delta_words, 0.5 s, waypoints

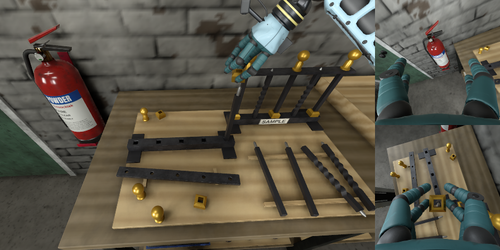R 123 219 409, -53 84 8, 21 4 98, 23, tips 19 -20 131, 19 20 131, -19 22 131, -19 -22 131. L -472 86 241, -10 51 85, 93 35 -10, 112, tips 19 66 131, 19 -66 131, -19 -66 131, -19 66 131. Base. Head -3 46. Camera 548, 0 72 69, 100 0 0

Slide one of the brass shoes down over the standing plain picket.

R right 13 down 8 near 6 tipaway 2 ccw 15 tipleft 6 open 1t500500500i500500500m500483494r500517494 L right 0 tipaway 0 B500500500
